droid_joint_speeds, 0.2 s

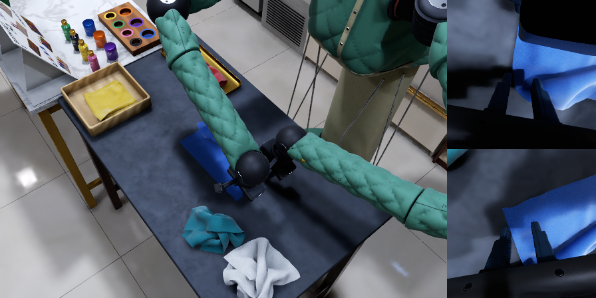R joints 85 0 -110 90 -91 86 85, 621 203 33, -7 -29 -95, 12 -95 28, 29. L joints 68 62 -98 133 58 -61 83, 527 192 33, 13 -26 -96, 10 -96 27, 29. Torso joints 726. Base. Camera 992 712 1104, -30 -50 -81, -86 51 0

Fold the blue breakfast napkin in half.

[0.05, 0.04, 0.06, 0.06, 0.04, 0.01, 0.02, 0.71, 0.07, 0.04, 0.04, 0.06, 0.09, -0.10, -0.03, 0.71, 0.000, 0.000, 0.000, 0.00]
